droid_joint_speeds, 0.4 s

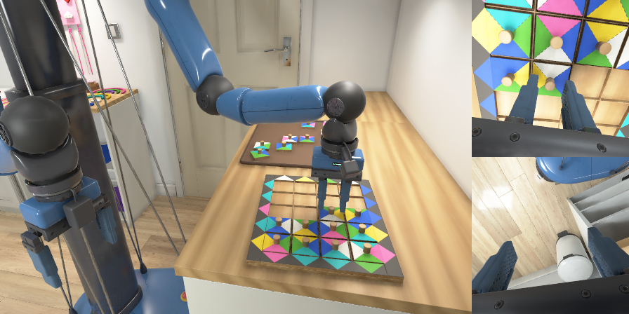R joints 8 -26 140 0 -114 -8, 259 -239 84, 0 0 -100, 0 100 0, 94. L joints -10 24 78 0 -102 114, 572 130 43, -1 0 -100, -97 -24 1, 33. Torso joints 691. Base. Camera 672 -436 430, -46 77 -44, 87 48 -5

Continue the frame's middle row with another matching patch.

[0.00, 0.00, 0.00, 0.00, 0.00, 0.00, 0.00, 0.12, -0.27, 0.55, 0.00, -0.27, -0.66, 0.65, 0.000, 0.000, 0.000, 0.000]
